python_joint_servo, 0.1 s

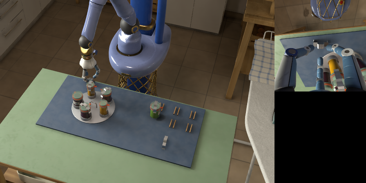R joints 38 18 8 137 -6 25 -79, 324 -154 75, 0 0 -100, 59 81 0, 39, tips 0 -27 146, 24 14 146, -24 14 146. Torso joints 536. Base. Camera 1719 542 1537, -67 -20 -72, -31 95 3
arm.servo_j([0.660, 0.317, 0.141, 2.398, -0.099, 0.434, -1.382])
arm.gripper.move(0.039)
arm.move_thumb(0.000, -0.027, 0.146)
arm.move_index(0.024, 0.014, 0.146)
arm.move_middle(-0.024, 0.014, 0.146)
torso.move(0.536)
base.move(0.000, 0.000, 0.000)

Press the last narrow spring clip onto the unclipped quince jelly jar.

arm.servo_j([0.650, 0.338, 0.135, 2.397, -0.106, 0.414, -1.371])
arm.move_index(0.024, 0.014, 0.147)
